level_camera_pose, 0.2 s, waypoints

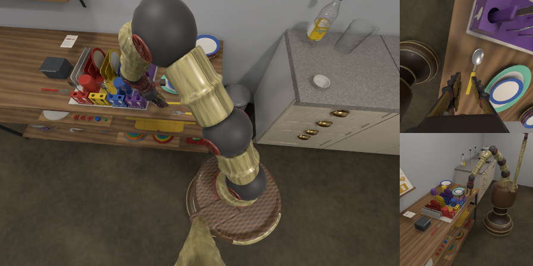R -199 761 520, 23 95 19, -24 -13 96, 26. Base. Camera 833, 0 92 40, 100 0 0
R450690380523595519476487596026 B500500500

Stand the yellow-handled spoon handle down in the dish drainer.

R452691384513599509489493599026
